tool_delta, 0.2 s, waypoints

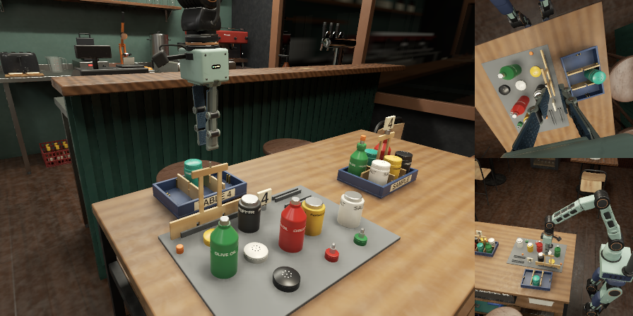R -60 196 602, 4 100 3, -58 -1 81, 26. Base. Camera 416, 1 37 93, 100 -2 0

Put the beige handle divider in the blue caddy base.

R506481517501504501500 B500500500
